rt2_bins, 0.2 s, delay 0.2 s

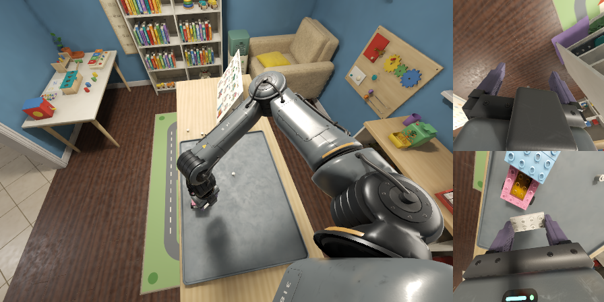R 375 -173 138, 0 0 -100, -16 -99 0, 63. L 207 611 97, 0 0 -100, 0 -100 0, 94. Base. Head -55 58. Camera 200 -57 832, 31 -44 -85, -82 -58 0

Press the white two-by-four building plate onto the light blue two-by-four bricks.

0 153 118 128 128 129 81 112 128 128 128 128 128 128 0 128 128 128 128 128
